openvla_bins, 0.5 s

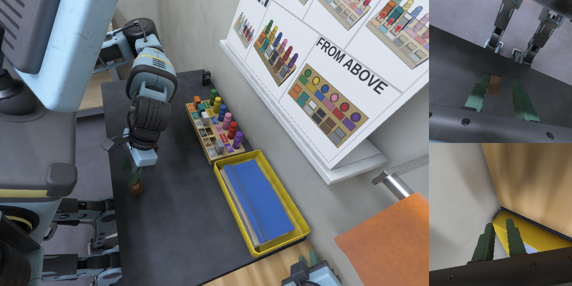R 229 284 540, 35 -11 93, -72 60 34, 20. L -233 84 609, -44 72 54, -52 -69 50, 37. Base. Camera 1440, 9 -64 -77

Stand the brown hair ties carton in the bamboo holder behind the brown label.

128 128 128 128 128 128 45 130 140 138 127 126 128 87 128 128 128
